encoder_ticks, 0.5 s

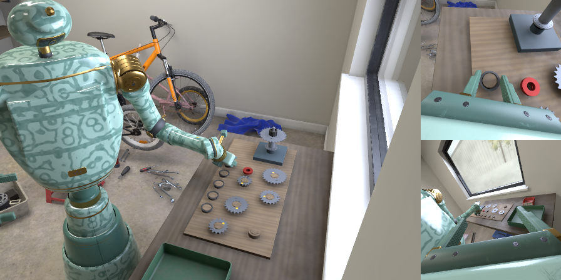R joints 22 48 -13 114 -73 73 -70, 401 -153 351, 7 99 -7, 98 -9 -19, 110. L joints -17 15 34 109 23 -124 -52, 143 594 34, -35 59 -73, 88 47 -4, 43. Torso joints 438. Base. Camera 1153 25 919, -75 35 -56, 43 90 0
2303,2594,1897,3343,1218,2877,1255,110,1851,2216,2431,3288,2306,641,1451,43,438,0,0,2048

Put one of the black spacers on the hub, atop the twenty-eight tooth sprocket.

2303,2594,1897,3344,1218,2877,1256,110,1867,2211,2490,3381,2359,551,1391,30,438,0,0,2048
